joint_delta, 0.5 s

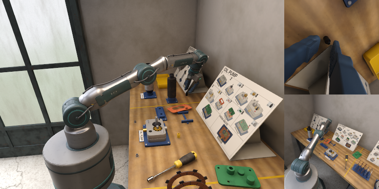R joints -13 67 25 19 93 -14, 741 252 56, -15 31 -94, -43 83 34, 25. Torso joints 32. Base. Camera 236 -830 569, 15 90 -42, 98 -20 -7

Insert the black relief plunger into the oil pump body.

R497463605500435480500 B500500500
